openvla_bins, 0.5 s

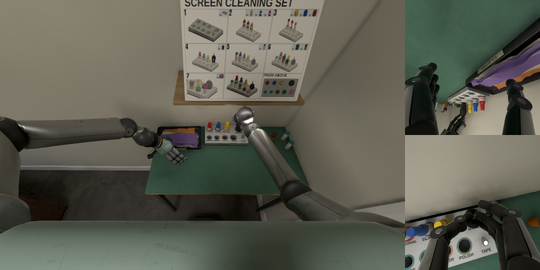R 234 -92 874, 18 -2 98, 98 10 -18, 2, tips 0 -8 143, 23 20 147, 0 11 148, -23 19 147. L -149 83 788, 39 33 86, -52 -69 50, 126, tips 0 75 145, 23 -74 147, 0 -74 147, -23 -74 147. Base. Head 0 54. Camera 784, 0 -58 -81

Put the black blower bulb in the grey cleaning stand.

129 130 131 129 130 125 0 128 128 128 128 128 128 128 128 128 128 128 128 128 128 128 128 128 128 255 128 128 128 128 128 128 128 128 128 128 128 128 128 128 128 128 128
